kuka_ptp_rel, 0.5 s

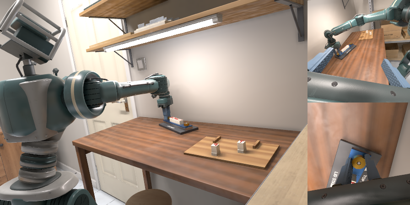R joints 85 43 -89 56 -92 86 -61, 587 -380 948, 1 0 -100, 96 -27 1, 28. L joints 55 32 -21 92 -55 89 -72, 445 104 1212, -23 -95 -20, -85 29 -43, 110. Torso joints 419. Base. Camera -672 -671 1266, 95 27 -17, 25 -96 -15

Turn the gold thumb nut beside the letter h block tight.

R: PTP_REL {A1 -0.17, A2 -0.06, A3 0.37, A4 0.02, A5 -0.34, A6 0.28, A7 21.27}
R: GRIP(23.3)
